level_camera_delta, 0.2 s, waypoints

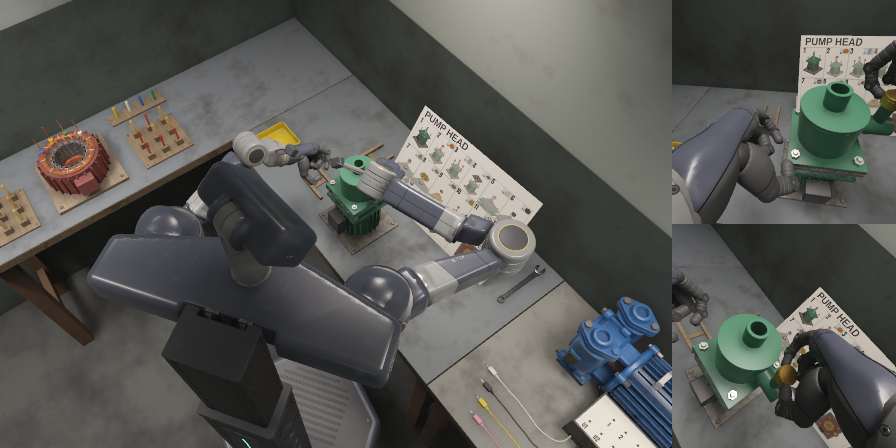R 63 1208 836, -13 99 7, 42 -1 91, 10, tips 11 29 106, 22 65 109, 7 43 65, -10 41 57, -21 41 52. L -71 1254 911, 50 82 -28, -50 1 -86, 13, tips 17 -27 107, 17 -67 108, 7 -43 74, -10 -40 66, -21 -39 59. Base. Camera 1466, -3 86 52, 100 3 0

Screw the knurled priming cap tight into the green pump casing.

R502502499499520500490t509517492i500480488m500501499r499501499l500500499 L500500500500500500499t500501500i500499500m500500500r500500500l501500500 B500500500
